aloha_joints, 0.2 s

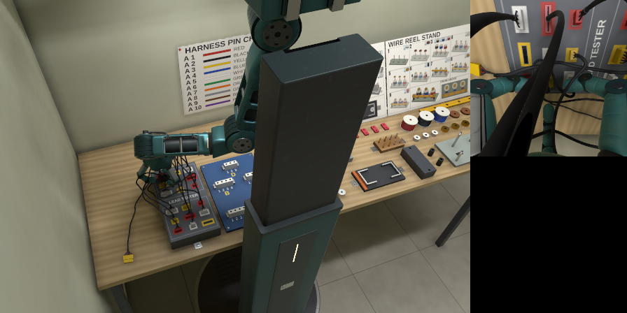R joints -73 4 86 -39 -99 -78, 237 273 860, 1 1 -100, -85 53 0, 46, tips 0 -31 137, 28 16 137, -25 15 137. Torso joints 828. Base. Camera -630 386 1924, 61 -26 -75, -38 -93 2
[-1.270, 0.078, 1.495, -0.685, -1.733, -1.366, 0.31, 0.000, -0.031, 0.137, 0.028, 0.016, 0.137, -0.025, 0.015, 0.137, 0.828, 0.000, 0.000, 0.000]

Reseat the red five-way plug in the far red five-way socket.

[-1.267, 0.079, 1.508, -0.686, -1.747, -1.386, 0.37, 0.000, -0.034, 0.138, 0.036, 0.020, 0.137, -0.029, 0.017, 0.138, 0.828, 0.000, 0.000, 0.000]
